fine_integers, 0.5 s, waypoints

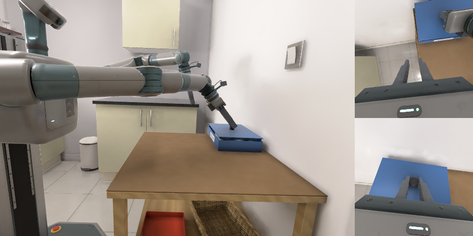R 851 201 90, 64 -1 -77, -2 -100 0, 29. L 658 379 182, 28 0 -96, 0 -100 0, 32. Base. Camera 552 -689 278, 2 98 -18, 100 -1 4
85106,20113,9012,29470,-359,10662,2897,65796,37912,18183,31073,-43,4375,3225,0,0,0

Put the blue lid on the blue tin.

85000,20018,7643,29457,-371,10686,1897,65799,37887,18193,31073,-44,4375,3225,16,7,-1
